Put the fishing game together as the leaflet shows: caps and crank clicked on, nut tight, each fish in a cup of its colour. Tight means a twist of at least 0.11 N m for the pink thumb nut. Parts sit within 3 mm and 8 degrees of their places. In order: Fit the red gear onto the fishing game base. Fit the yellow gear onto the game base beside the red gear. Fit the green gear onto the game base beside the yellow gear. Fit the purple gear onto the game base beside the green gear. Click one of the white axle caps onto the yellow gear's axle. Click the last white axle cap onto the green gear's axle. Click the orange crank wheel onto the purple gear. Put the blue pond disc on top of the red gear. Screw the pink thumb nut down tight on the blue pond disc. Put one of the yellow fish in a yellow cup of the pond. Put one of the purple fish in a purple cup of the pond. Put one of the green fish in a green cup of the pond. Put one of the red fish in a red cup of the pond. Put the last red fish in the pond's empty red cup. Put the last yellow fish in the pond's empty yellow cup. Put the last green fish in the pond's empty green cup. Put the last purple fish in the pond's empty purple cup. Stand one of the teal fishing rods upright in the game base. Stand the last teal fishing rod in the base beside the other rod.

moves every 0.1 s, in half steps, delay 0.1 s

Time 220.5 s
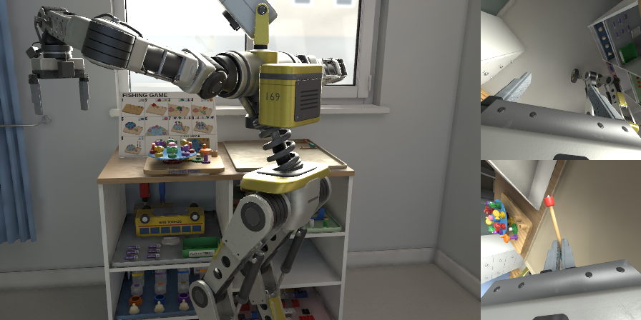C514 R521583714438575478538554575005e591516670 L388537517500600500563500577110e435496464

R375474424521462565500
R375474424522466566500
R377474425524472567500
R380476427527478566500e453532525
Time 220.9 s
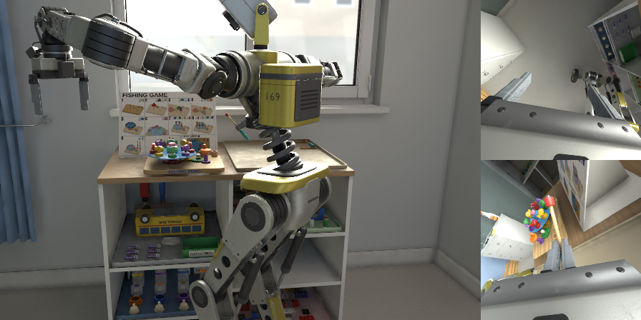C514 R493577697417543466489547587005e587519672 L388537517500600500563500577110e435496464

R386480430529484566500e448544522
R394486436529490563500e444558517
R407500441524494555500e441566510
R426512456520498543500e443564504
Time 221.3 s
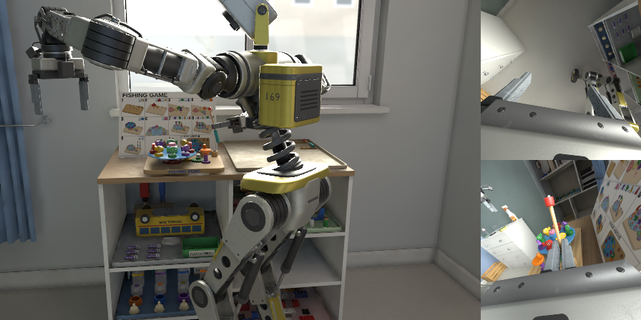C514 R469574682408508461463516591005e577529676 L388537517500600500563500577110e435497464

R449524468516500531500e452558498
R474526481508500517500
R492524495503500507500
R500514500
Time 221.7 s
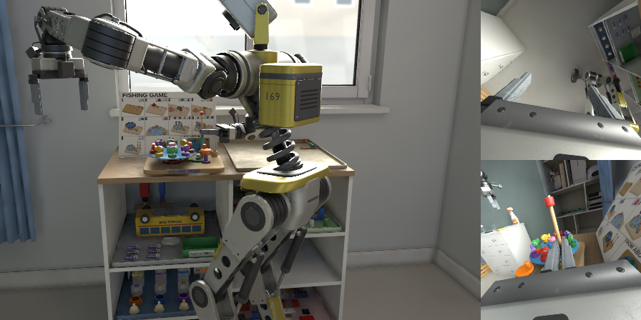C514 R460578676408493461461500592005e566541676 L388537517500600500563500577110e435496464

hold
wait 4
R500502500
R500506500
R500510500
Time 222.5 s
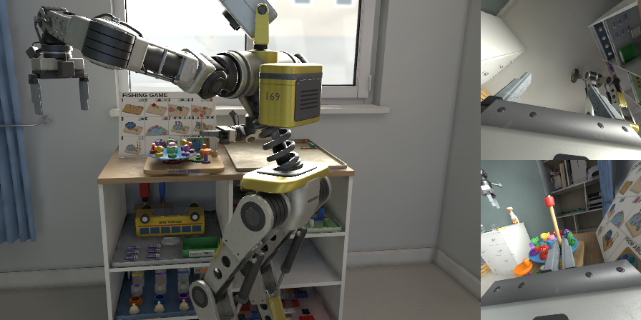C514 R460579676408493461461500592005e566542676 L388537517500600500563500577110e435496464

R500518500
R500524500
R500524500
R500520500
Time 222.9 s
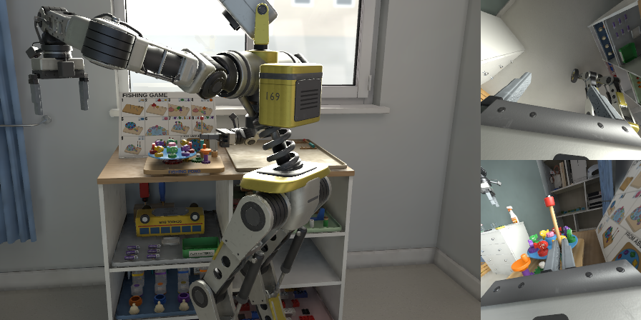C514 R460583676408493461461500592005e564544676 L388537517500600500563500577110e435496464

R500516500
R500510500
hold
hold
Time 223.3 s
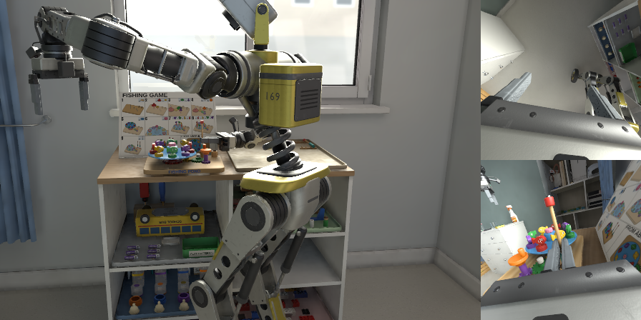C514 R460586676408493461461500592005e563546675 L388537517500600500563500577110e435496464

R500502500501500498519
hold
hold
hold
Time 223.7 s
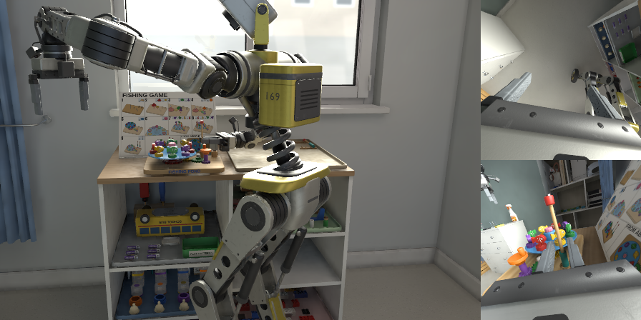C514 R460587676408494461461500592024e563546675 L388537517500600500563500577110e435496464

R505500503
R515500507
R529502511
R541504517
R537496516
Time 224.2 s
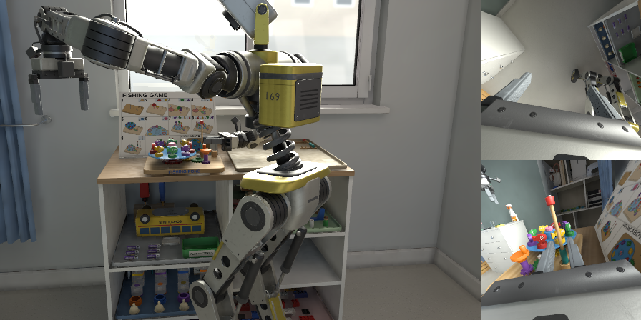C514 R463587677408494461461500592024e565545675 L388537517500600500563500577110e435496464

R520482510498500499500
R519472512493500489500
R542470527488500471500
R572476543481502455500
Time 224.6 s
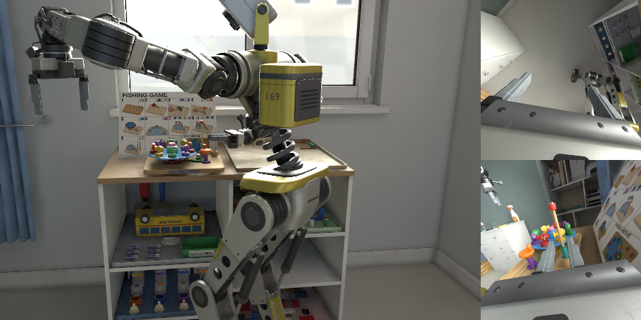C514 R470584681408496461461503592024e570541675 L388537517500600500563500577110e435496464

R594490554477506443500
R605504562474510436495
R611510568472516432500
R614514570473522431500
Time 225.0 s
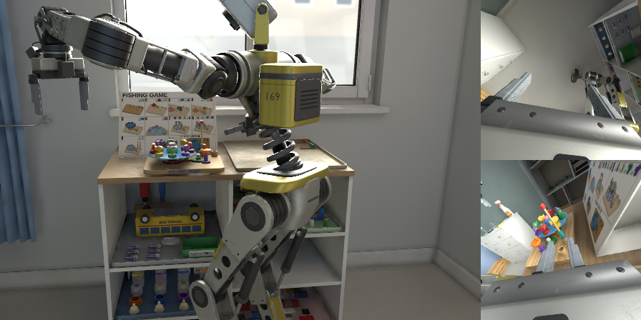C514 R489581692411527463472532591020e583525674 L388537517500600500563500577110e435496464

R619516570475528430500
R620518573479534432500
R621518574481538433500
R622516572485542434500
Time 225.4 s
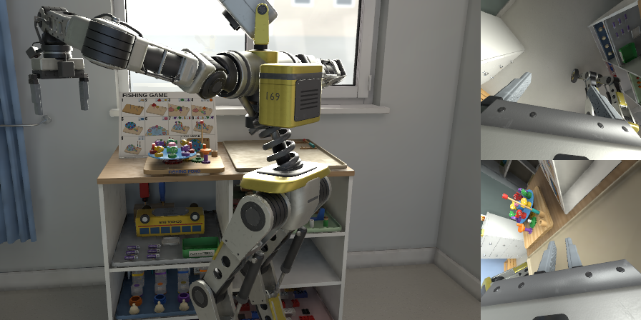C514 R515584708428564472514553584019e590517670 L388537517500600500563500577110e435496464

R624514573488546436500
R624514573495550437500
R624514573500552441500
R622512572505552444500
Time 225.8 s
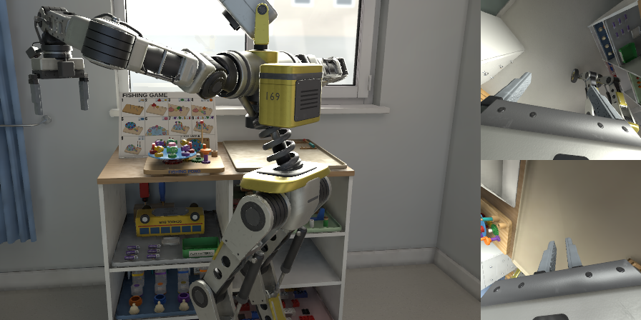C514 R542587724459590485564540565019e592515669 L388537517500600500563500577110e435496464

R617514569509552449500
R608520565513550454500
R599526560514546459500
R582530549514536466500
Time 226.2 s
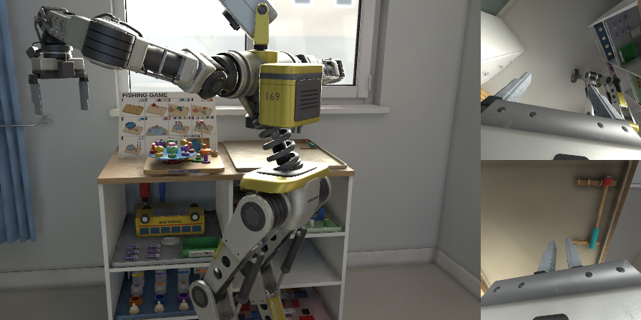C514 R568590739493600501594507534019e589517671 L388537517500600500563500577110e435496464

R560536536512526477500
R536538522509514486500
R514532511e480510513
R502520504501500498500
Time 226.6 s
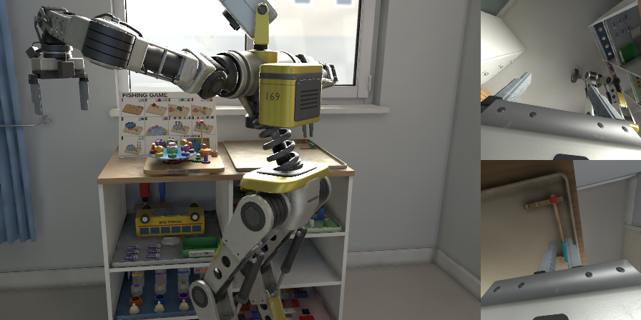C514 R582597748512599508598487514019e583522674 L388537517500600500563500577110e435496464

R499506502
hold
R500502500500500500500
hold
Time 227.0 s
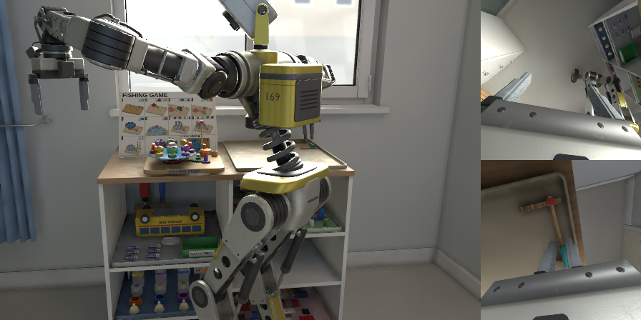C514 R583600748513599509598486513019e581522675 L388537517500600500563500577110e435497464

hold
R499506502
R499514502
R502522501
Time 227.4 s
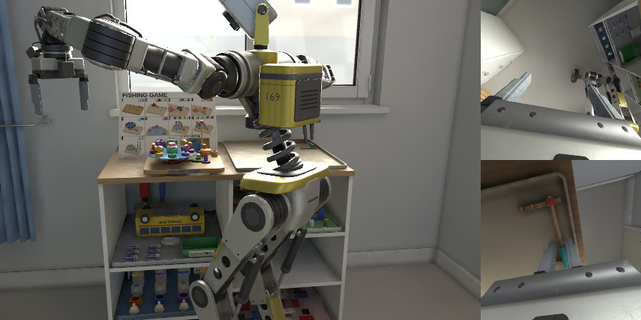C514 R583600748513599509598486513019e581523675 L388537517500600500563500577110e435497464

R503524502
R502520501
R502514501
hold
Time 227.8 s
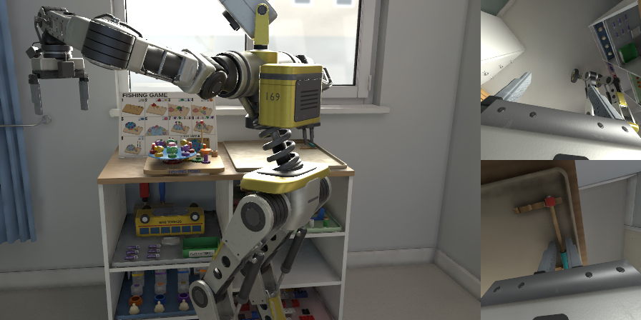C514 R583605749513599509598486513019e578525676 L388537517500600500563500577110e435497464

hold
hold
R500500500500500500481
R500500500
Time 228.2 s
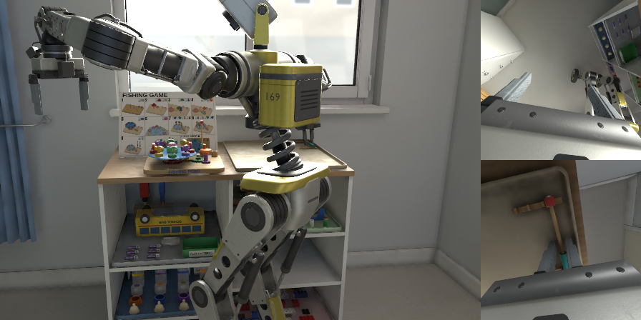C514 R583606749513599509598486513019e578526676 L388537517500600500563500577110e435497464

hold
hold
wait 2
R498486499
R493470496
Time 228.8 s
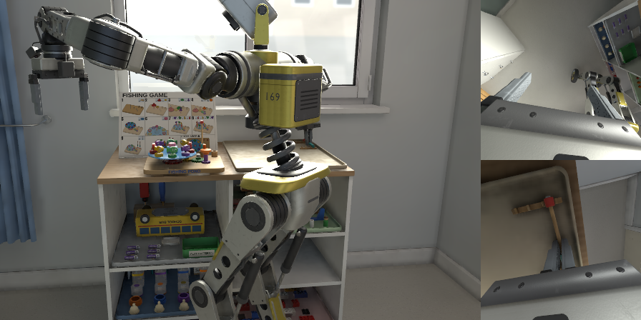C514 R583606749513599509598486513005e578526676 L388537517500600500563500577110e435497464

R473454483497492508500
R449446468494482520500
R424450452494470532500
R404458439494462539500
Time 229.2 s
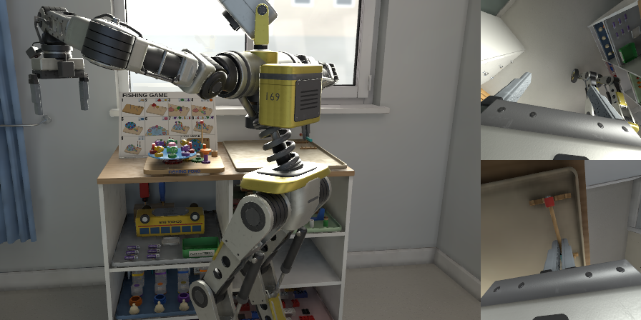C514 R578597745506600508598493520005e585520673 L388537517500600500563500577110e435497464

R390466431496456545500
R382470428499454551500
R379474426504454554500
R378476423508454555500
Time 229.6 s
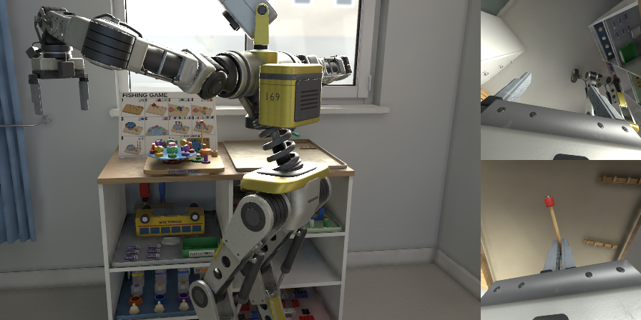C514 R555589731472596502584523549005e595513666 L388537517500600500563500577110e435497464

R376474422513454558500
R375474421519456559500
R375474421524460560500e509512494
R379474422525464561500
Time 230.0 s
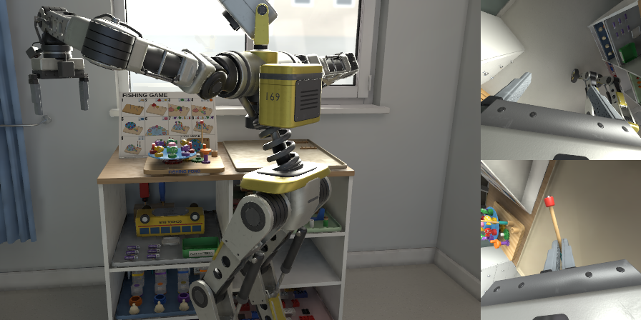C514 R528583714436577495547545576005e600511662 L388537517500600500563500577110e435497464

R385472427529468559500
R392474432530474557500
R401476435531480552500
R410480441528486549500
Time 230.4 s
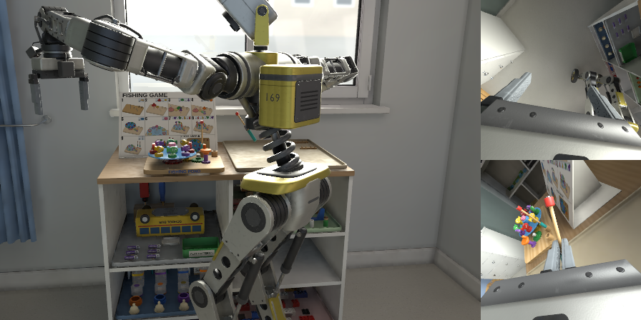C514 R503577697411544489508539592005e598515664 L388537517500600500563500577110e435497464

R415484444528488546500
R418490446529492544500
R423496449529496544500
R435508457526498538500
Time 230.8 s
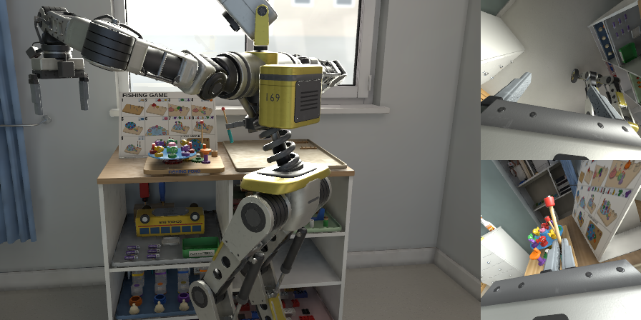C514 R484574684402513486488518598005e588519672 L388537517500600500563500577110e435497464

R449522468520500529500e429534531
R471526482511502516500e449530517
R490524494506502506500e474518507
R499516497502500501500e492510502
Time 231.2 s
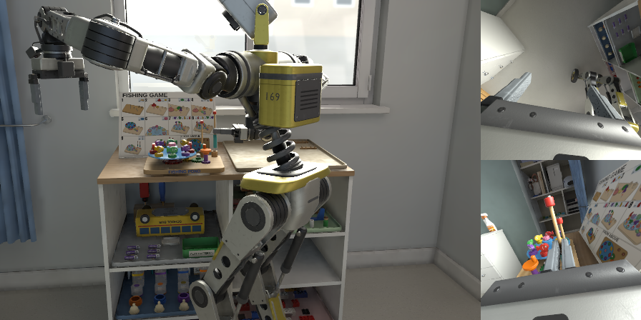C514 R473577677401493486486501599005e574527678 L388537517500600500563500577110e435497464

hold
hold
hold
hold
R502504501
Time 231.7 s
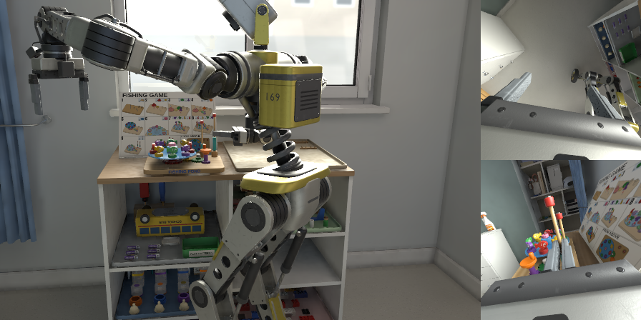C514 R472579677401493486486500599005e573528678 L388537517500600500563500577110e435497464

R501506503
R500510500
R500516500
R500524500
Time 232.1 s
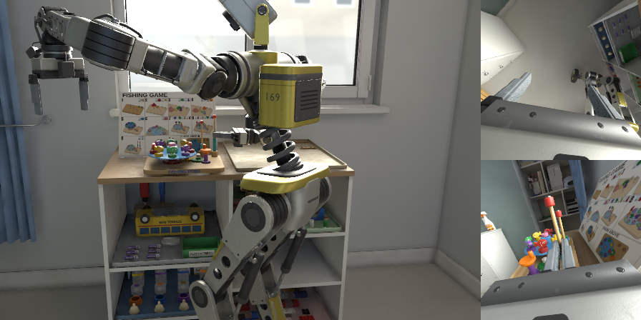C514 R473581677401493486486500599005e572529678 L388537517500600500563500577110e435497464

R500524500
R500520500
R500514500
R500508500
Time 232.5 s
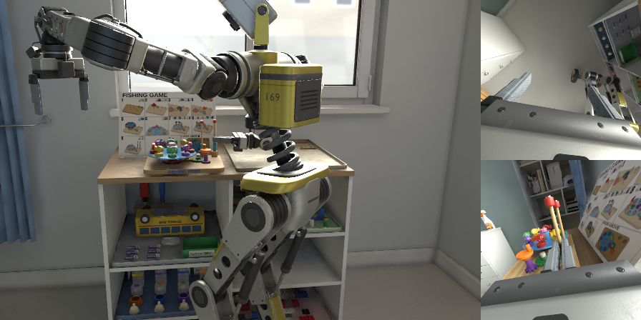C514 R473586677401493486486500599005e570532678 L388537517500600500563500577110e435497464

R500504500
hold
hold
R500502500501500498519
hold
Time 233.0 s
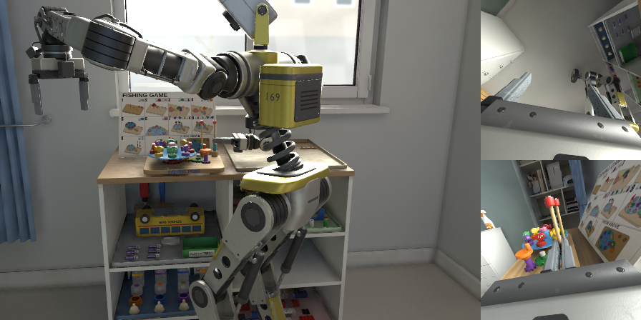C514 R473586677401493486486500599005e569532678 L388537517500600500563500577110e435497464

hold
hold
R506500502
R517502503
R530502505
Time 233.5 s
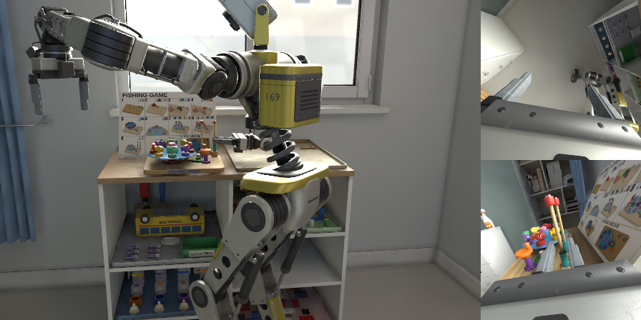C514 R473586677401493486486500599024e570532678 L388537517500600500563500577110e435497464

R543502506
R548498507
R546490505
R548480507
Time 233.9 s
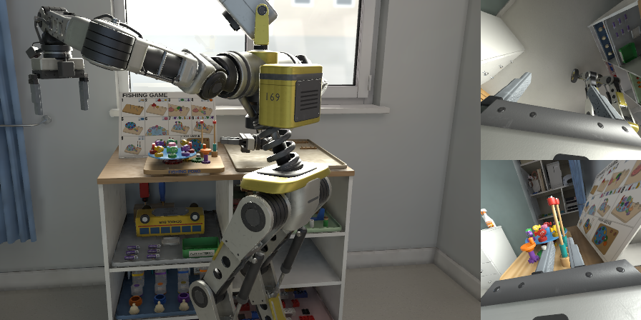C514 R480587678401494486486499599024e575530677 L388537517500600500563500577110e435497464

R555472506
R561468508
R563468509
R556472509
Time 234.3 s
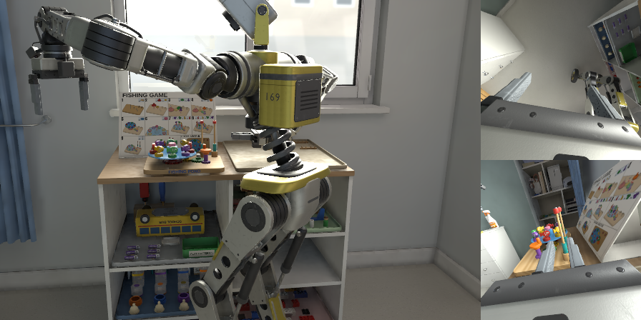C514 R494581680401494486486500599024e584524673 L388537517500600500563500577110e435497464

R543478506
R527486503
hold
hold
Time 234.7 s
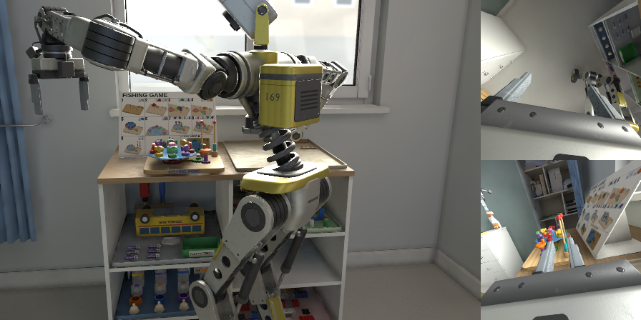C514 R503576681401494486486500599024e591519669 L388537517500600500563500577110e435497464

R499500502
hold
hold
hold
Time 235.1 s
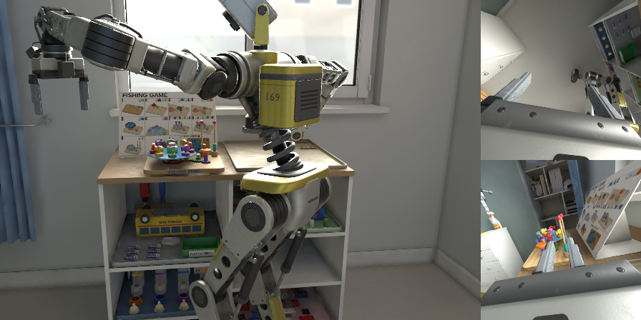C514 R503576682401493486486500599024e592519669 L388537517500600500563500577110e435497464

hold
hold
hold
hold
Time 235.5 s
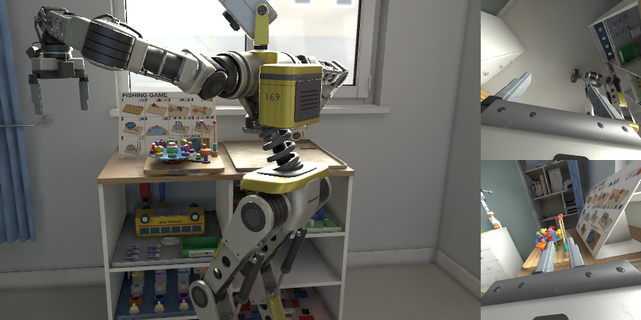C514 R503576682401493486486500599024e592519669 L388537517500600500563500577110e435497464

done
